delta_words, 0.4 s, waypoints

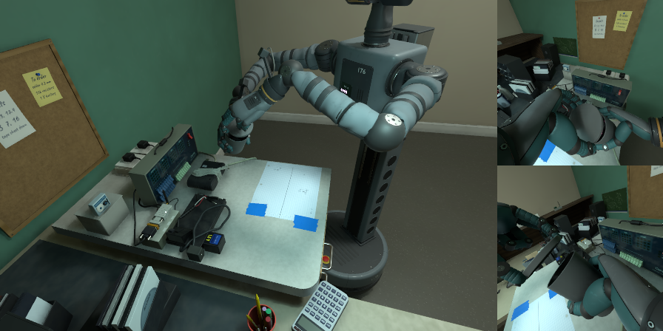R -75 482 738, 39 55 -74, -89 0 -46, 49, tips 16 13 124, 21 79 125, 4 76 125, -12 77 121, -28 85 108. L -61 384 705, -24 85 48, 89 0 46, 78, tips 15 2 124, 24 -91 126, 6 -92 125, -10 -42 56, -22 -42 51. Camera 1455, -5 61 79, 100 8 0

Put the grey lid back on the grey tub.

R right 0 close 15t501530495i500485498m501490497r500492498l500499500 L left 4 down 15 away 7 tipaway 2 tipleft 1 close 15t501483501i499508501m500508500r500500500l500500500
